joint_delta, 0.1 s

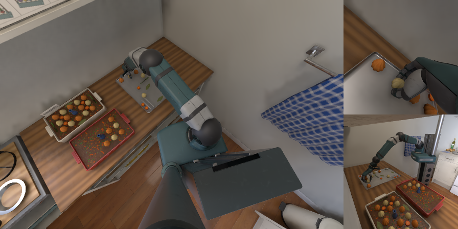R joints -26 67 66 9 2, 707 334 22, 0 2 -100, 91 42 1, 29, tips 15 24 124, 21 67 125, 4 68 125. Torso joints 644. Base. Camera -5 159 790, 35 -9 -93, -25 -97 0

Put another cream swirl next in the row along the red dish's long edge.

R500475513512500485t502517496i499489497m500495498 B500500500
